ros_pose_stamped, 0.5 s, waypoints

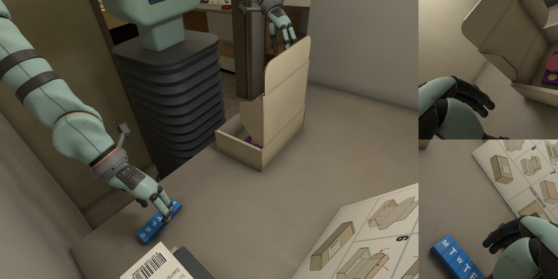R 470 -468 890, 0 0 -100, 98 18 0, 48, tips 13 9 104, 18 69 105, 4 70 105. L 429 81 1007, 16 -7 -99, -90 40 -17, 40, tips 13 -13 105, 18 -66 105, 3 -65 105. Base. Camera 775 -571 1286, -57 52 -63, 74 66 -12
right_pose: {position: {x: 0.4699, y: -0.4676, z: 0.8897}, orientation: {x: 0.641, y: 0.767, z: 0.000, w: 0.001}}
right_gripper: {position: 0.0476}
right_thumb: {thumb_x: 0.0128, thumb_y: 0.0094, thumb_z: 0.1045}
right_index: {index_x: 0.0177, index_y: 0.0692, index_z: 0.1054}
right_middle: {middle_x: 0.0038, middle_y: 0.0699, middle_z: 0.1052}
left_pose: {position: {x: 0.4291, y: 0.0814, z: 1.0075}, orientation: {x: -0.543, y: 0.835, z: -0.073, w: 0.047}}
left_gripper: {position: 0.0398}
left_thumb: {thumb_x: 0.0130, thumb_y: -0.0131, thumb_z: 0.1045}
left_index: {index_x: 0.0178, index_y: -0.0657, index_z: 0.1053}
left_middle: {middle_x: 0.0030, middle_y: -0.0652, middle_z: 0.1053}
base: {forward: 0.0000, left: 0.0000, turn_left: 0.000}

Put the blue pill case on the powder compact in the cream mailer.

right_pose: {position: {x: 0.4668, y: -0.4676, z: 0.8540}, orientation: {x: 0.676, y: 0.737, z: -0.001, w: -0.002}}
right_gripper: {position: 0.0475}
right_thumb: {thumb_x: 0.0130, thumb_y: 0.0094, thumb_z: 0.1045}
right_index: {index_x: 0.0177, index_y: 0.0691, index_z: 0.1054}
right_middle: {middle_x: 0.0038, middle_y: 0.0700, middle_z: 0.1052}
left_pose: {position: {x: 0.4284, y: 0.0808, z: 1.0079}, orientation: {x: -0.543, y: 0.835, z: -0.073, w: 0.047}}
left_thumb: {thumb_x: 0.0130, thumb_y: -0.0130, thumb_z: 0.1045}
left_index: {index_x: 0.0179, index_y: -0.0656, index_z: 0.1054}
left_middle: {middle_x: 0.0030, middle_y: -0.0651, middle_z: 0.1053}
base: {forward: 0.0000, left: -0.0001, turn_left: 0.000}
